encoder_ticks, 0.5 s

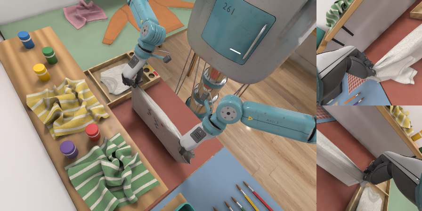R joints 34 41 -63 116 17 -82 72, 403 -179 222, -10 2 -100, 99 -14 -10, 0, tips 15 36 125, 22 49 125, 5 50 125. L joints 63 39 -94 105 31 -62 73, 447 141 222, -10 1 -100, -99 14 10, 1, tips 16 -35 125, 22 -51 126, 4 -51 125. Torso joints 491. Base. Camera 732 179 866, -44 -29 -85, -69 71 11
2430,2520,1335,3365,2243,1111,2869,0,15,36,125,22,49,125,5,50,125,2767,2496,977,3239,2405,1337,2883,1,16,-35,125,22,-51,126,4,-51,125,491,0,0,2048

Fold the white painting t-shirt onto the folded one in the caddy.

2442,2498,1315,3275,2219,1183,2862,0,19,67,111,18,30,115,5,41,120,2755,2453,964,3141,2377,1400,2881,0,18,-67,111,19,-31,116,5,-42,120,491,0,0,2048
